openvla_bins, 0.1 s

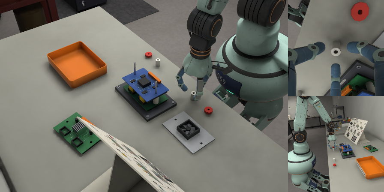R 165 -19 999, 0 71 70, -81 41 -42, 42, tips 0 -29 146, 25 15 146, -26 14 146. Base. Camera 732, 0 -71 -70

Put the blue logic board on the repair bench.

120 119 120 128 128 128 76 128 128 128 128 128 128 128 128 128 128 128 128
